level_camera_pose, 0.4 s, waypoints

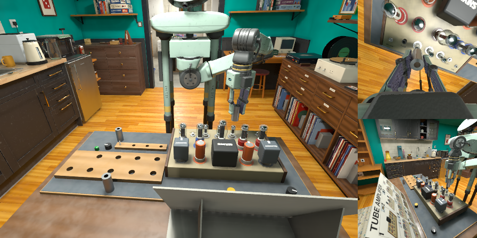R 213 318 654, 0 100 0, -95 0 -31, 27. Base. Camera 514, -1 48 88, 100 2 0
R553579413500600500405500469027 B500500500

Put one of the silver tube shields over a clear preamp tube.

R553584413500600500405500469000
